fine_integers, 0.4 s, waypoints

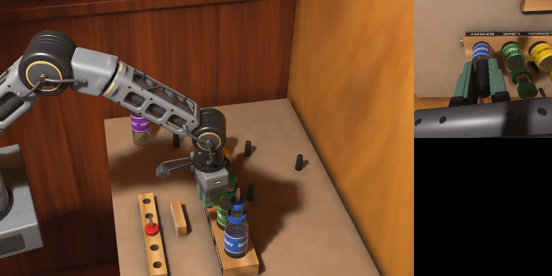R 546 -204 230, 0 0 -100, 1 100 0, 19. Base. Camera 185 -1098 1178, 29 72 -63, 93 -37 0
54604,-20446,23033,-149,-31402,53,1884,0,0,0

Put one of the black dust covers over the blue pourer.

59379,-21990,29509,-152,-31424,-53,1492,-34,0,-1
